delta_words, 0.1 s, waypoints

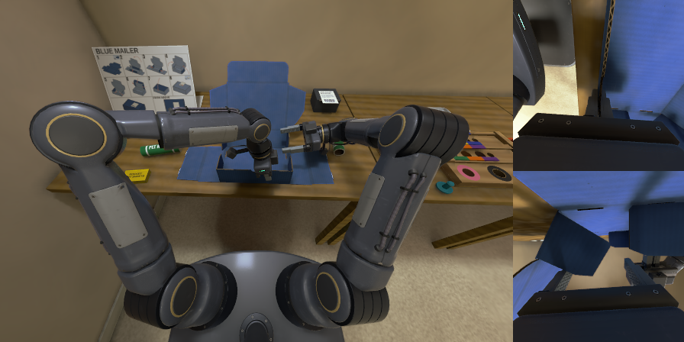R 106 447 480, -97 24 3, -2 2 -100, 96. L 41 494 348, 21 98 -1, 3 1 100, 2. Base. Head 0 53. Camera 542, 0 80 60, 100 0 0

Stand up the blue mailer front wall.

R left 1 down 5 near 23 ccw 2 tipright 1 close 1 L left 1 down 2 away 3 ccw 1 close 2 B500500500 E502500
